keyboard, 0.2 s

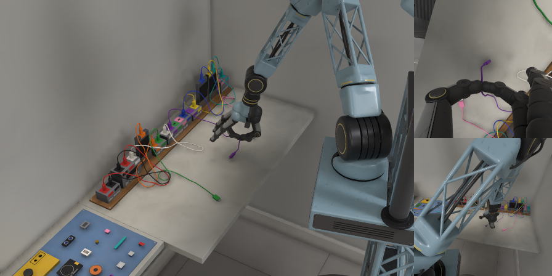R 102 1390 1793, -20 98 2, -97 -21 9, 0, tips 0 -12 158, 30 100 175, 0 6 159, -30 94 176. Base. Camera 2290, -1 61 79, 100 2 0

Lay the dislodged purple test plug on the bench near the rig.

> d1 f22 w15
